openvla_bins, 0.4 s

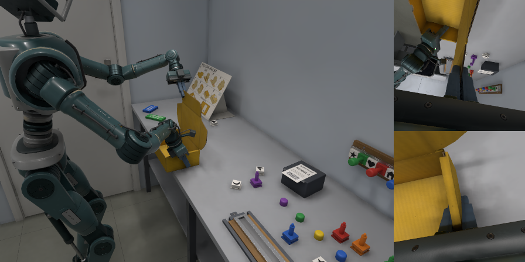R -45 145 1229, 36 76 54, 43 38 -82, 9. L -61 -173 1314, 28 92 -27, 91 -17 37, 2. Base. Camera 1456, 0 -90 -44

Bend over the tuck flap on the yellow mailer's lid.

128 128 128 128 128 128 5 113 135 123 161 160 63 2 128 128 128
